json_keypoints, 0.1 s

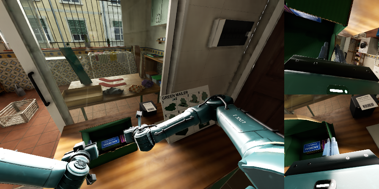R 496 -130 140, 81 1 -59, 0 -100 -1, 2. L 491 99 138, 87 3 -49, -5 100 -3, 24. Base. Camera 113 -34 582, 81 -32 -50, -37 -93 0
{"right": {"points": [399.5, -130.4, 211.3, 496.1, -118.7, 140.3, 496.1, -140.4, 140.0]}, "left": {"points": [386.3, 95.9, 196.8, 489.8, 121.1, 137.3, 491.9, 77.4, 138.6]}, "base": [0.0, 0.0, 0.000]}

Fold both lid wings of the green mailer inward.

{"right": {"points": [400.3, -129.9, 211.1, 497.0, -119.0, 140.2, 497.1, -139.0, 140.0]}, "left": {"points": [380.9, 96.9, 201.4, 484.3, 122.2, 141.9, 486.5, 78.6, 143.1]}, "base": [0.1, -0.1, 0.000]}
